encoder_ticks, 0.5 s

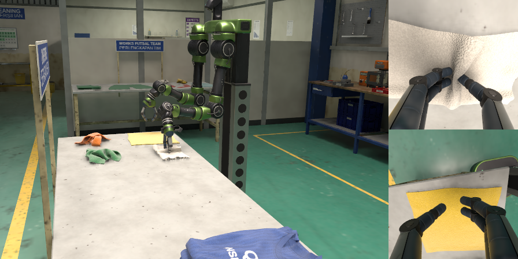R joints -18 -4 120 -15 -78 -159, 470 -121 902, 0 0 -100, -100 8 0, 26, tips 0 -22 145, 12 21 146, -12 21 146. L joints 12 2 99 -39 -91 -106, 469 371 822, 0 0 -100, 0 100 0, 10, tips 0 16 146, 12 -10 147, -12 -10 147. Torso joints 646. Base. Camera 1016 2356 1441, -32 -92 -23, -94 33 1
1840,1999,3413,1881,1160,237,26,0,-22,145,12,21,146,-12,21,146,2181,2074,3176,1606,1011,839,10,0,16,146,12,-10,147,-12,-10,147,646,0,0,2048

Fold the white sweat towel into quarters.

1839,2000,3413,1880,1159,237,26,0,-22,145,12,21,146,-12,21,147,2182,2074,3174,1606,1011,839,0,0,-11,131,12,13,136,-12,9,137,645,0,0,2048
